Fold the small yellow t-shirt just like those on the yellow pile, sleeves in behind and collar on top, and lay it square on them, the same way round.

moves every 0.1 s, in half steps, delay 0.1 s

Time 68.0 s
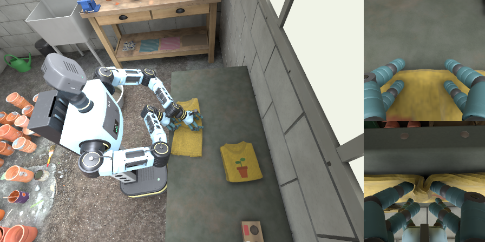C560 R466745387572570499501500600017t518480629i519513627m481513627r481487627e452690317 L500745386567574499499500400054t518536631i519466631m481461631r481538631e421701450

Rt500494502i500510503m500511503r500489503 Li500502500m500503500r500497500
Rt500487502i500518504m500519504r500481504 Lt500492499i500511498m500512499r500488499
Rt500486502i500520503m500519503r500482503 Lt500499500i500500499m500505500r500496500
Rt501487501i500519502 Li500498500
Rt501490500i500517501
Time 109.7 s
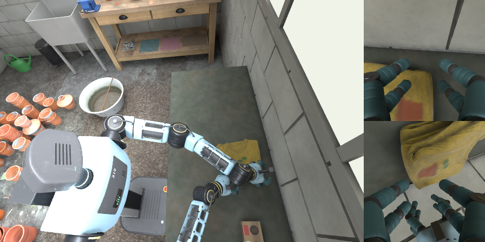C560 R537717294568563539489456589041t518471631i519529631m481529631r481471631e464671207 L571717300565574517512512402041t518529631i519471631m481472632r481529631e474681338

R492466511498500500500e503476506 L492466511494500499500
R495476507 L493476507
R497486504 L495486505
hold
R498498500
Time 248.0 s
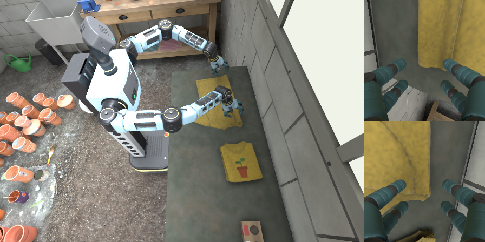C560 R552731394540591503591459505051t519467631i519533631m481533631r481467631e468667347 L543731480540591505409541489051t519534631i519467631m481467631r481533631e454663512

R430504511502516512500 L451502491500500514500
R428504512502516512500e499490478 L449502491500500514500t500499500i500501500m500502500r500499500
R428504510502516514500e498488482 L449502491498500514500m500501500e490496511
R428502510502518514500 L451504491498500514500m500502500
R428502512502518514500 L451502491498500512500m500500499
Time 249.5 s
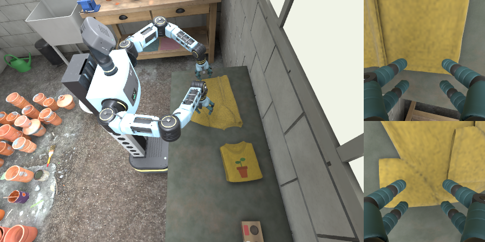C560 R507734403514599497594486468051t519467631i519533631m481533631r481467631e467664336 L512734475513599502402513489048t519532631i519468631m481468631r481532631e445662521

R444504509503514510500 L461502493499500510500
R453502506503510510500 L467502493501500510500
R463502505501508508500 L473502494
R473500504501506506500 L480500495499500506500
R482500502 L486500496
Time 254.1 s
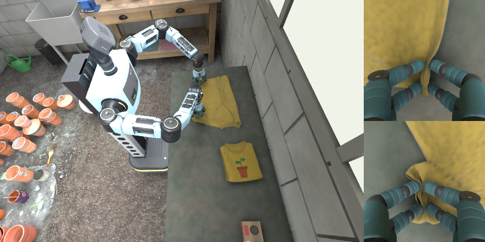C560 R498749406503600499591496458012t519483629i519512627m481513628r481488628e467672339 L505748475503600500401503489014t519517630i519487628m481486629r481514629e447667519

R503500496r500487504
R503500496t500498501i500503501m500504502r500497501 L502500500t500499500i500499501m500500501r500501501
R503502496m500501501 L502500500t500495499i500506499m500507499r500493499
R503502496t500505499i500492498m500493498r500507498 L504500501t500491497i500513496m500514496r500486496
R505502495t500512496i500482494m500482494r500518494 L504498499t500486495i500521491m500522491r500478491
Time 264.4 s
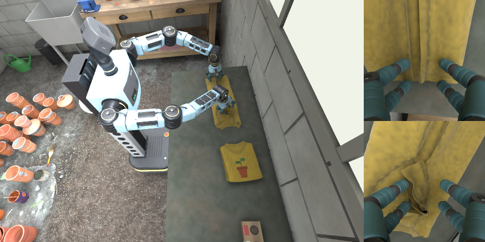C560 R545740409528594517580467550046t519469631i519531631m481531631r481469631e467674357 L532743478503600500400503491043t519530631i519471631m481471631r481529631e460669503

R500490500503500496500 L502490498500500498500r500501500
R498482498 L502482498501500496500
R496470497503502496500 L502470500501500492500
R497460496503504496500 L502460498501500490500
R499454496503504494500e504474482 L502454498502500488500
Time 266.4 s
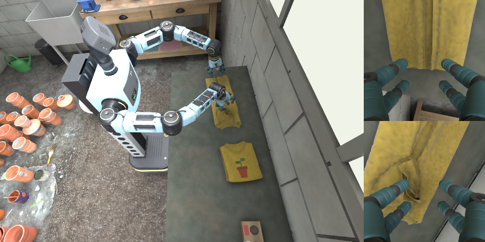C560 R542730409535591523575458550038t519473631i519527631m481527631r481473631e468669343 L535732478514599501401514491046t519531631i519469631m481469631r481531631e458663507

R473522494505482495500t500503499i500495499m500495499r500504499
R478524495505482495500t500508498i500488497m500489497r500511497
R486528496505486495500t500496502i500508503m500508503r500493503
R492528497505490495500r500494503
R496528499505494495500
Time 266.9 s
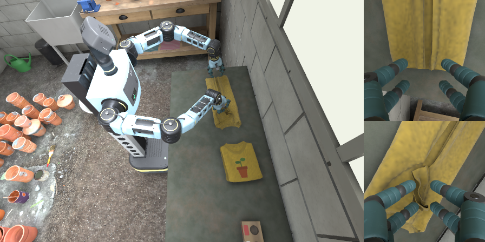C560 R539736408536588530567453557026t519478630i519520630m481520630r481480630e466672337 L535732478514599501401514491046t519531631i519469631m481469631r481531631e458663507

R496528499505496495500i500504501
R498522500
R498516500503500496500r500499500
R500508500
R502504502
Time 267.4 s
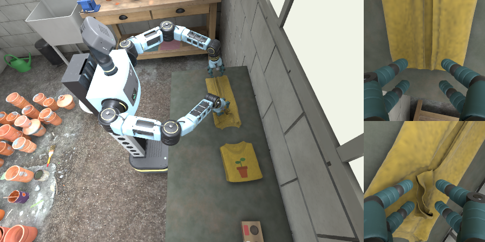C560 R539741409538586533565450557031t519476631i519524631m481524631r481476631e466675336 L535732478514599501401514491046t519531631i519469631m481469631r481531631e458663507

R505502507502500498500
R509502511e503500521
R512502514503500496500
R514500514503500496500
R516498514503500496500
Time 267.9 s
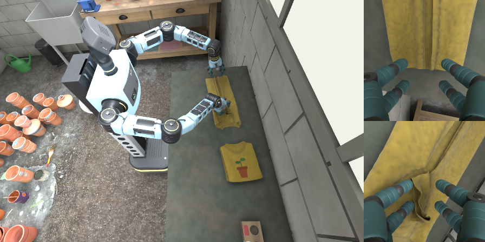C560 R541742411539585534564448556031t519476631i519524631m481524631r481476631e466675340 L535732478514599501401514491046t519531631i519469631m481469631r481531631e458663507

R516498514504500497500
R514498514505500495500
R514498514
R514498514503500494500
R516498516
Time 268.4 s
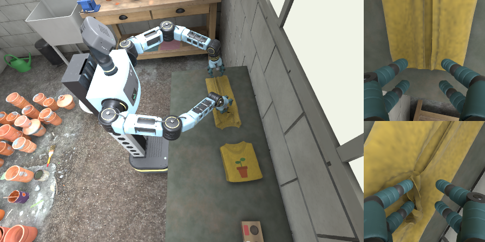C560 R545741414541583536563445555031t519476631i519524631m481524631r481476631e467677345 L535732478514599501401514491046t519531631i519469631m481469631r481531631e458663507

R516498516505500495500
R516498514
R514498514505500495500
R514498514
R516498514503500494500
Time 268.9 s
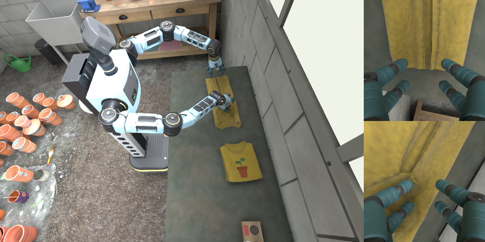C560 R549741418544581539561442554031t519476631i519524631m481524631r481476631e467678350 L535732478514599501401514491046t519531631i519469631m481469631r481531631e458663507

R516496514503502496500
R517496512505502495500
R513496512
R509496509503500496500
R505496507
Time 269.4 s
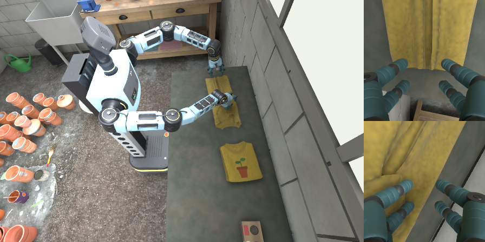C560 R553741421546579540560439552031t519476631i519524631m481524631r481476631e466680357 L535732478514599501401514491046t519531631i519469631m481469631r481531631e458663507

R502488502502500498500
R500478498503500496500
R501464496
R501458496503500496500
R498458498503500496500
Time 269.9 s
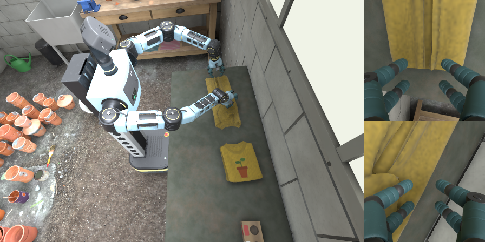C560 R554736422548578541558437551031t519476631i519524631m481524631r481476631e466678356 L535732478514599501401514491046t519531631i519469631m481469631r481531631e458663507

R498464498504500497500
R496476497
hold
hold
hold
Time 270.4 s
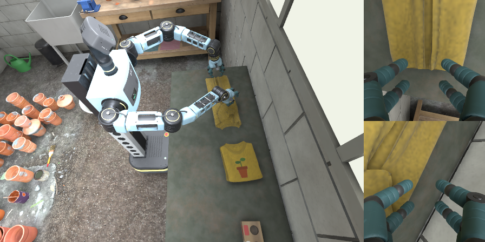C560 R555732422549576543558435550031t519476631i519524631m481524631r481476631e467676353 L535732478514599501401514491046t519531631i519469631m481469631r481531631e458663507

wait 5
B499497499
B496487498
B492472495
B488458493
B484449490
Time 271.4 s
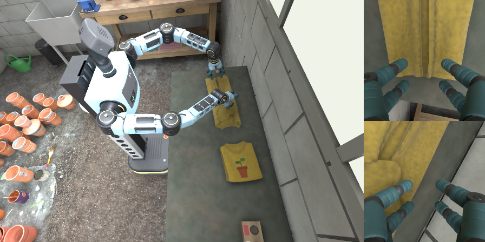C560 R552732410549577542558436550031t519476631i519524631m481524631r481476631e463676341 L533732467514599501401514492046t519531631i519469631m481469631r481531631e456663496

B482444489
R494496501 B482443489
B484446491
B486453492
B490464493
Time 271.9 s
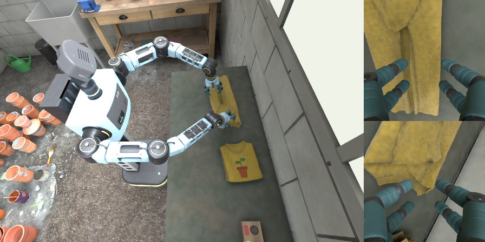C560 R542731375551576540560435547031t519476631i519524631m481524631r481476631e451676311 L525731432514599501401514496046t519531631i519469631m481469631r481531631e450664465

B494478495
hold
hold
R497500508498500500500
R496498499
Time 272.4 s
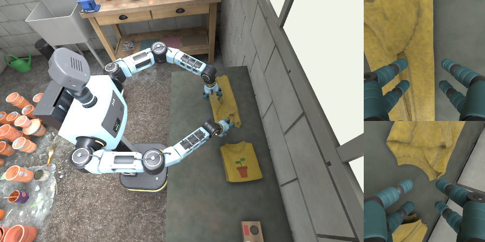C560 R540732369551576540560436547031t519476631i519524631m481524631r481476631e449676305 L524732426514599500401514496046t519531631i519469631m481469631r481531631e449664459

hold
hold
hold
hold
hold
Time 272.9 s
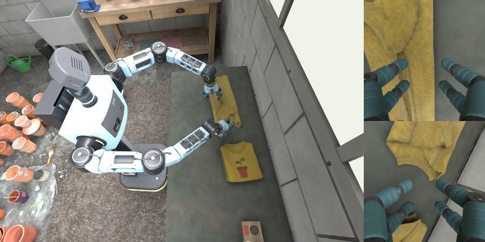C560 R540732368551576540560435547031t519476631i519524631m481524631r481476631e449676304 L524732425514599501401514497046t519531631i519469631m481469631r481531631e449663459

hold
hold
hold
R496496497
Re502508500 L498496500e503510496
Re502514498 Le502516498
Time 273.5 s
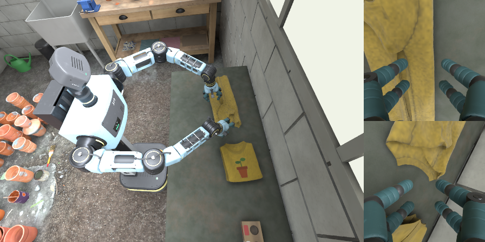C560 R540731368551576540560435547031t519476631i519524631m481524631r481476631e449676304 L524732425514599500401514497046t519531631i519469631m481469631r481531631e448664459

Re503520496 Le500522498
Re503522496 Le500524498
Re503524496 Le500528498
Re503524496 Le501528496
Re503526496 Le501530496
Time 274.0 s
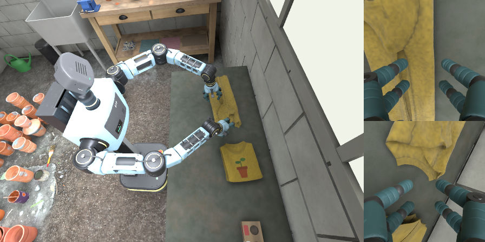C560 R540731368551576539560436547031t519476631i519524631m481524631r481476631e450680302 L524731426514599500401514497046t519531631i519469631m481469631r481531631e448669460

Re502528498 Le501532496
Re502528500 L496498497e501532496
Re502524500 Le503528494
R496500497 L496500497
Re501516504 L498500498e503516492
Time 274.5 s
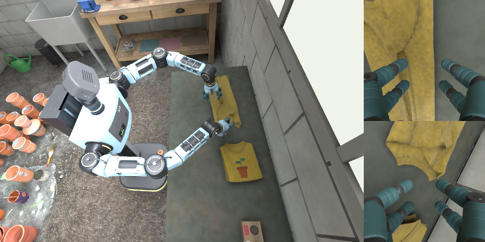C560 R540731368551576539560436547031t519476631i519524631m481524631r481476631e450685301 L524731425514599500401514497046t519531631i519469631m481469631r481531631e448675460

Le503510494
hold
hold
hold
L498498498500498500500
R496500499498498498500t500499500i500501500r500499500 L500496498498496500500
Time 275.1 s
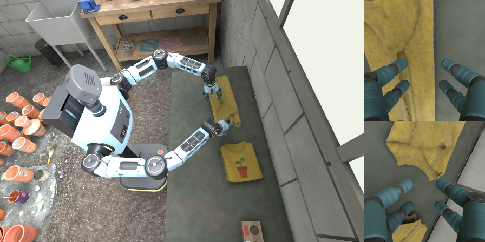C560 R540731368551576540560435547031t519476631i519524631m481524631r481476631e450686301 L524731425514599500401514496046t519531631i519469631m481469631r481531631e448676460

R494498499496498497500 L505494495496494497500
R492498499495496495500t500498500m500501500 L509490493494490497500m500499500r500501500
R490496501495494495500i500501500r500499500 L515488492493486495500
R488498500493492493500i500502500m500502500r500498500 L519486491493480495500t500501500i500499500
R488498502489492490500 L524486487489476492500
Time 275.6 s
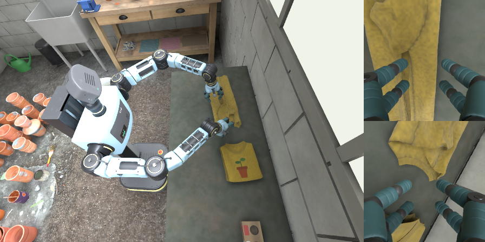C560 R539731369552576538556435551034t519475631i519525631m481525631r481475631e450686300 L527730424516599497402516487046t519531631i519469631m481469631r481531631e448676459

R486498502487490490500t500498500i500502500m500502500r500498500 L528484484487472492500i500498500m500499500r500501500
R483496504485488488500m500502500 L533484480485468490500t500501500
R483496504483486488500t500497500i500502500m500503500r500498500 L537484479483464490500t500501500m500498500r500502500
R483496504482486485500i500502500m500502500 L537486477483462488500
R483498506482486485500t500498500i500503500m500503500r500497500 L536486475482462487500t500501500i500499500
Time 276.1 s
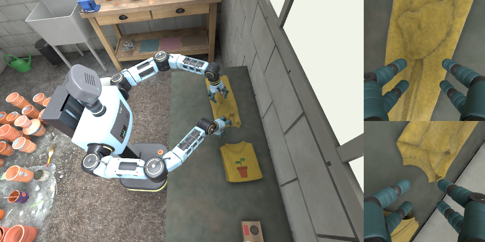C560 R537731370556576535546437563039t519472631i519527631m481528631r481473631e450684298 L535727420524597492409519462049t519533631i519467631m481467631r481533631e451676455

R483498508484486486500m500502500r500498500 L536488473482462487500t500501500
R485498510484486486500t500498500i500503500m500503500r500497500 L536490473482462487500t500502500i500498500m500499500r500501500
R487498510484486486500m500502500r500498500 L534494472482462487500t500501500
R488498511482486485500t500498500i500502500m500502500r500497500 L532494470482460487500t500501500m500498500r500502500
R490498511482486485500i500502500r500498500 L532496470482460487500t500501500
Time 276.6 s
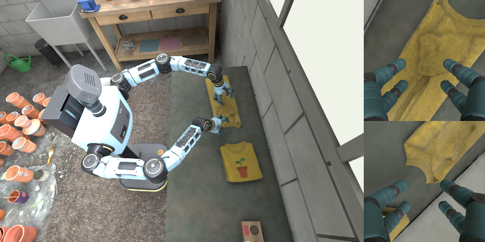C560 R534731372560573531532442575045t519470631i519530631m481530631r481470631e450683297 L543725414535593487426519435052t519534631i519466631m481466631r481534631e453677451

R490498511482486485500t500498500i500502500m500502500r500498500 L531496468482462487500i500499500e511502475
R492500511480484485500i500502500m500502500 L529498466483464488500t500501500e510498473
R494500511478484485500t500498500i500502500m500503500r500498500 L529498466484466486500t500501500i500499500m500499500r500501500
R494500513476482487500i500502500m500502500e503488525 L527502463486466486500
R494502513476482487500t500498500i500502500m500502500r500497500 L527508465488468486500t500501500i500498500m500498500r500501500
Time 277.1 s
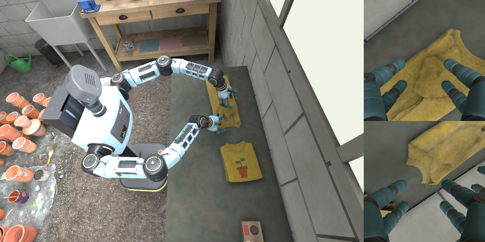C560 R533731374565571527516452586049t519467631i519533631m481533631r481467631e450681300 L551725408547587487448515416054t519535631i519465631m481465631r481535631e454677446

R494504515474482486500i500502500r500498500 L525512461488468486500t500501500m500499500r500501500
R494508515474482486500t500497500i500502500m500502500r500498500 L525514461488468484500t500501500m500499500r500502500
R494510517474480486500i500502500m500502500 L526516457488468484500t500501500m500499500
R493510519474480486500i500502500m500503500r500498500 L524520457490468485500t500501500i500499500
R495510520474480486500i500502500m500502500 L524524455490468487500t500501500
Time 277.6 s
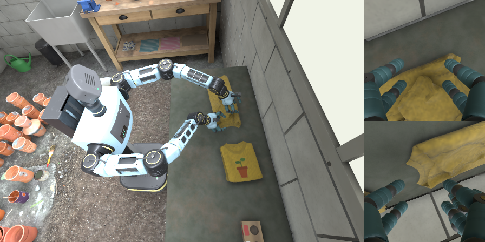C560 R533733378568569523499470595054t519464631i519535631m481535631r481465631e450679305 L557728399558581492472511405057t519536631i519464631m481464631r481537631e457679438

R495512520474482486500t500498500i500502500m500502500r500498500 L522526457490468487500t500501500m500499500
R495512520475484489500r500498500 L520526458490470487500
R494512517477484489500i500502500m500502500r500498500 L517526460490472487500t500501500i500499500m500499500r500501500
R494510515481486489500 L515524466491476489500m500499500
R496508512483488492500 L512520469493480489500
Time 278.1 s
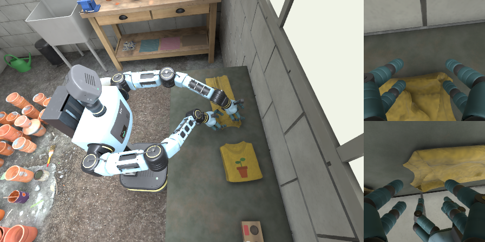C560 R532736382572567519485488598058t519463631i519537631m481537631r481463631e450680311 L563734391566575500494505400058t519537631i519463631m481463631r481537631e458684426

R497508510487490492500 L507516475495484491500
R497506508491492495500 L505512478495488493500
R495504505493496495500 L502508484497492496500
R496502503496498497500 L499506490498494498500
R496500501
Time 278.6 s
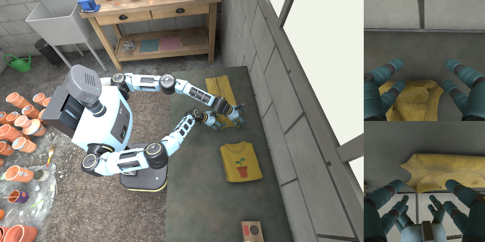C560 R532737384573565518479496598059t519463631i519537631m481538631r481463631e450680313 L565737387569572503503502400059t519538631i519463631m481463631r481537631e458687418

hold
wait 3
R498498500 L494498501
R500498500
hold
L494496501
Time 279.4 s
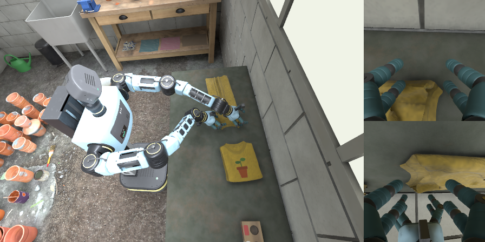C560 R532737385573565518479496598059t519463631i519537631m481538631r481463631e450680313 L565737387569572504504502400059t519538631i519463631m481463631r481537631e458687418

hold
hold
hold
R494504497 L491504495
R495510495 L489510488
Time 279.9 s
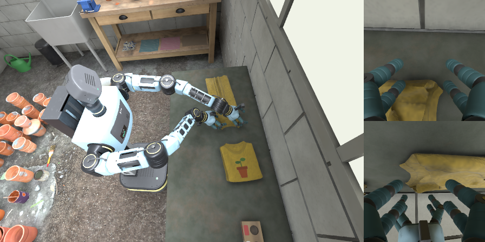C560 R532737385573565518479496598059t519463631i519537631m481538631r481463631e450680313 L564737387569572504504502400059t519538631i519463631m481463631r481537631e458687418

R495518495 L489516490
R496520497 L493520493
R496522497 L494520499
R498520500 L494522499
R498518500 L494518501
